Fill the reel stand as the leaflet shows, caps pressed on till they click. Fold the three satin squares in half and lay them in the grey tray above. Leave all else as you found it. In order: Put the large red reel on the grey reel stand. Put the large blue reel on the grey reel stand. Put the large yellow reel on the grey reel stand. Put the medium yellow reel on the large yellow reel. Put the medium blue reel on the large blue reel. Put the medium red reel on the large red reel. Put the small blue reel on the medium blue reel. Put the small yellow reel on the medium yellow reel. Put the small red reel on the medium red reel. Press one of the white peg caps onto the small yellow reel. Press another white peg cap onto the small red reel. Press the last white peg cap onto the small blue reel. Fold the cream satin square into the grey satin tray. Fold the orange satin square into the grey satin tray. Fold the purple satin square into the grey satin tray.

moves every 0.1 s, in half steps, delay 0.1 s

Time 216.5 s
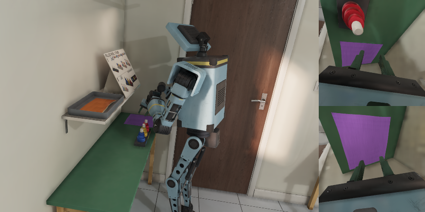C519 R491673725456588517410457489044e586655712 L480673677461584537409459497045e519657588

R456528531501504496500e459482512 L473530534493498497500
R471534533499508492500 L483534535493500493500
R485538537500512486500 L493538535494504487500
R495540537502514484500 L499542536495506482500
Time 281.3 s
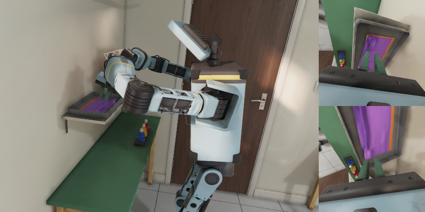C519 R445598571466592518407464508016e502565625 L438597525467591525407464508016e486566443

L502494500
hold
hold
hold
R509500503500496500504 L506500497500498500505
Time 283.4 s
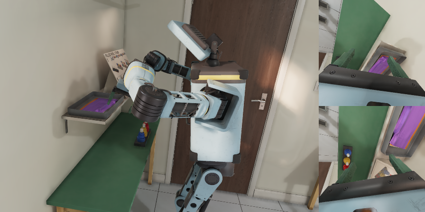C519 R474602591459591499417462460103e524572662 L462602506460591510409462485103e498566425

R526514528504484501504 L521514477498490500505
R519512521504488499500 L515512482498494500500e512498486
R514508514502492500500 L510508486500496500500
R507502507500496500500 L505502493
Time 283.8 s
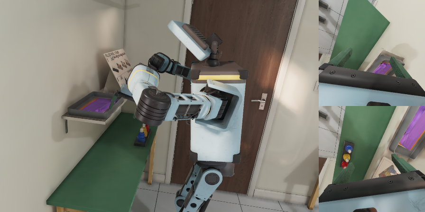C519 R479605596458591497421462452110e530574667 L465605501459591507410461480110e500566422

R502500502 L502502498500498498500
hold
L498500500
hold
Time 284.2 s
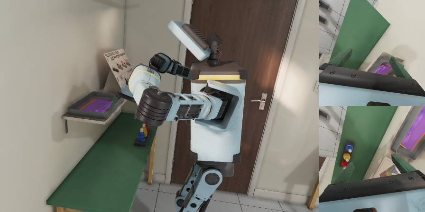C519 R480605597458591496422462450110e531574668 L466606500460591506410462478110e500566422

hold
hold
hold
hold
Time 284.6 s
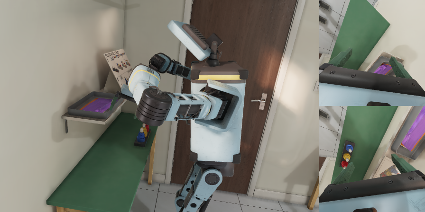C519 R480605597458591496422462450110e531574668 L466605500460591506410462478110e500566422

hold
hold
hold
hold
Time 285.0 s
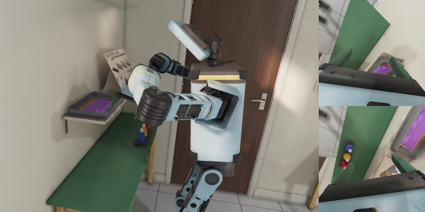C519 R480605597458591497422462450110e531574668 L466605500460591506410462478110e500566422

done
